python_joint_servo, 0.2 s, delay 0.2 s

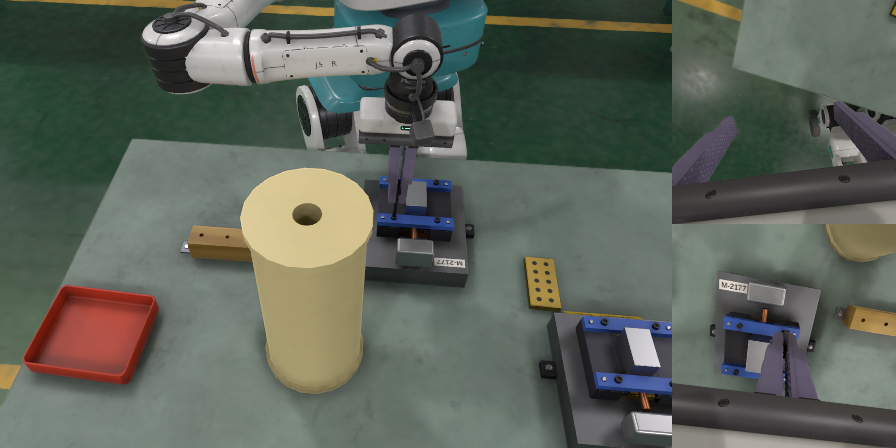R joints 90 46 -84 113 93 -96 91, 411 -184 146, -1 0 -100, -41 -91 0, 4. L joints -20 123 33 103 122 -91 29, 398 363 294, 0 0 -100, 0 -100 0, 128. Torso joints 289. Base. Camera 952 -484 790, -61 22 -76, 34 94 0
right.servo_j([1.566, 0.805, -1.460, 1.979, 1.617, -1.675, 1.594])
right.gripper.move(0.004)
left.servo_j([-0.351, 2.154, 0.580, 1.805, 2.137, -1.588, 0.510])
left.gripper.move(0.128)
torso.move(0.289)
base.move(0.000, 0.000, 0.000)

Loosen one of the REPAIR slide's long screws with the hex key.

right.servo_j([1.551, 0.791, -1.451, 1.983, 1.598, -1.675, 0.823])
right.gripper.move(0.000)
left.servo_j([-0.353, 2.156, 0.580, 1.804, 2.137, -1.587, 0.511])
